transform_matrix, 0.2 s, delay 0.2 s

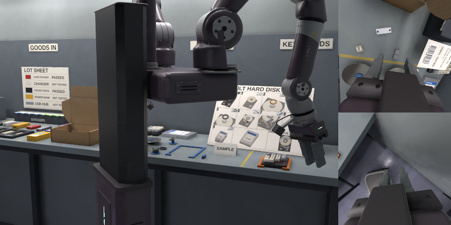R 338 -286 948, 30 -10 -95, -3 -99 10, 28. L 78 526 918, 2 27 -96, 70 69 21, 59. Base. Camera -491 -983 1245, 45 88 -15, 89 -46 0
right matrix: 0.954 -0.029 0.299 0.338 0.001 -0.995 -0.100 -0.286 0.300 0.096 -0.949 0.948; gripper: 0.028
left matrix: -0.717 0.697 0.017 0.078 0.675 0.687 0.270 0.526 0.176 0.205 -0.963 0.918; gripper: 0.059
base: 0.000 0.000 0.000

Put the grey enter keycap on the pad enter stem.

right matrix: 0.954 -0.029 0.299 0.338 0.002 -0.995 -0.101 -0.285 0.300 0.097 -0.949 0.949
left matrix: -0.576 0.817 0.001 0.075 0.817 0.576 0.001 0.534 0.000 0.002 -1.000 0.889
